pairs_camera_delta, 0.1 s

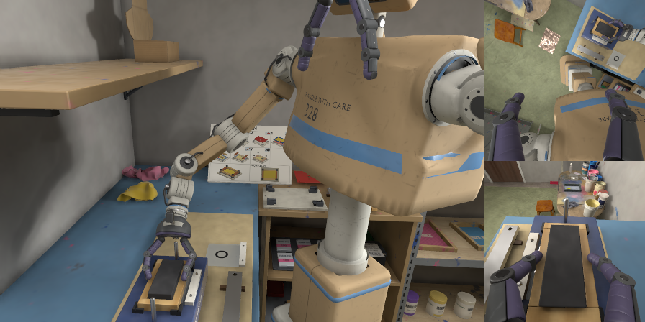R -186 284 819, -4 86 -52, -100 -3 4, 72, tips 0 -44 146, 0 45 146. L 129 -138 468, -2 94 33, -39 -31 87, 126, tips 0 75 146, 0 -74 147. Base. Camera 644, 2 -95 -33

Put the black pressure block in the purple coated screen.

R: position x=+1 y=-5 z=-2 grip=-3 thumb thumb_x=+0 thumb_y=+0 thumb_z=+1 index index_x=+0 index_y=-3 index_z=+0 | L: position x=+0 y=+0 z=+0 | base forward=+0 left=+0 turn_left=+0.0
